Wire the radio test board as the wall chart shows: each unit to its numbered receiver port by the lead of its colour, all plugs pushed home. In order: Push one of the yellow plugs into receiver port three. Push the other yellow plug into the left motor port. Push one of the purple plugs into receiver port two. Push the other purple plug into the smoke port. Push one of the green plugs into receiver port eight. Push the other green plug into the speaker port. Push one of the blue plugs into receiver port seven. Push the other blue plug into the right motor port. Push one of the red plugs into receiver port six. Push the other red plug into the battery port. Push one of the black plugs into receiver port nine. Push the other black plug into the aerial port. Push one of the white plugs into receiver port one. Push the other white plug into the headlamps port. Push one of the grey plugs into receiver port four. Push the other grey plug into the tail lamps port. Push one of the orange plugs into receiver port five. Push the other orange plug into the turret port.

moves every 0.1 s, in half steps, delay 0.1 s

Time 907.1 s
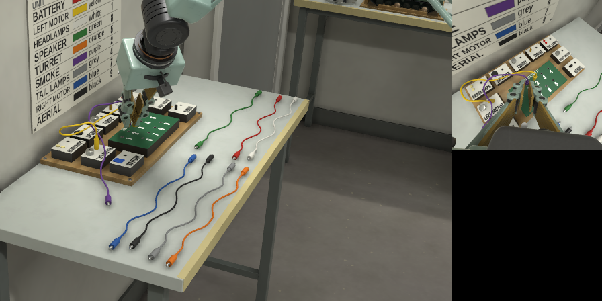C527 R460684642477584549590500543010e556532561

R500512500
R500514500
R500518500
R501520501
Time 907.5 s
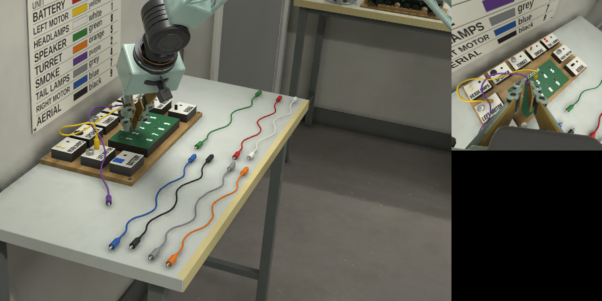C527 R460686642476584549590500543010e555533561

R501522501
R501524501
R500516500
R500514500
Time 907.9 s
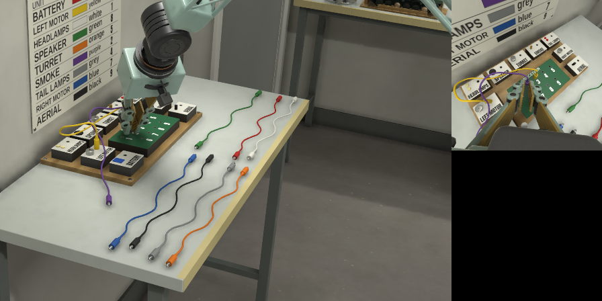C527 R460688642476583550590500543010e554534561

R500506500
R500500500
R500498500
hold
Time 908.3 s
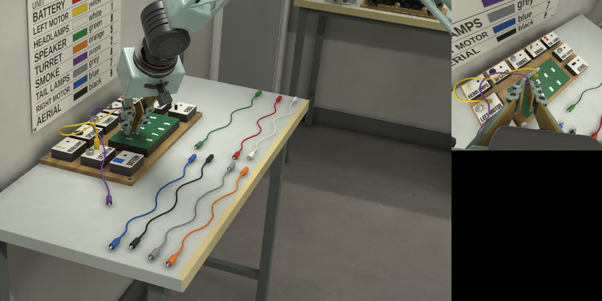C527 R460688642477584549590500543010e555534561

R500498500
hold
R500498500500500500510
R500500500501500501508
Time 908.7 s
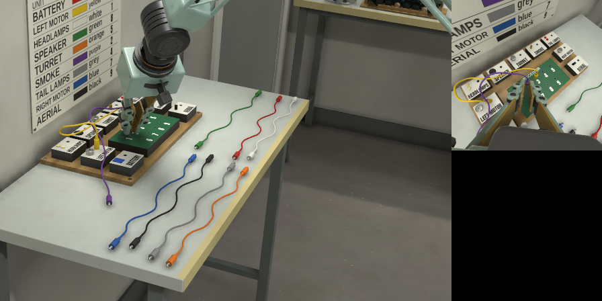C527 R460688642477584548590500543010e555534561

R500496500
R502478496500500500500
R503454489
R507428478496502498500
